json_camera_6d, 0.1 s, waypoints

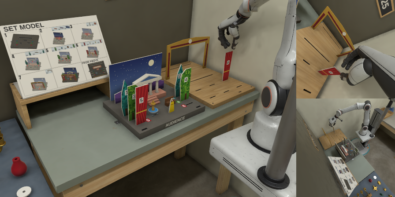R 449 -293 1380, 30 71 64, -59 -39 71, 21, tips 21 46 176, 33 87 178, 9 88 178, -14 58 94, -30 56 85. Base. Camera 1436, 1 -88 -48
{"arm": {"position": [0.449, -0.293, 1.380], "rotation": [-0.751, 0.588, -0.301, -0.590, -0.392, 0.706], "gripper": 0.021, "thumb": [0.021, 0.046, 0.176], "index": [0.033, 0.087, 0.178], "middle": [0.009, 0.088, 0.178], "ring": [-0.014, 0.058, 0.094], "little": [-0.030, 0.056, 0.085]}, "base": [0.000, 0.000, 0.000]}

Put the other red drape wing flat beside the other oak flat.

{"arm": {"position": [0.448, -0.288, 1.382], "rotation": [-0.750, 0.591, -0.295, -0.589, -0.397, 0.704], "gripper": 0.021, "thumb": [0.021, 0.045, 0.177], "index": [0.033, 0.087, 0.178], "middle": [0.009, 0.089, 0.178], "ring": [-0.014, 0.058, 0.093], "little": [-0.030, 0.056, 0.084]}, "base": [0.000, 0.000, 0.000]}
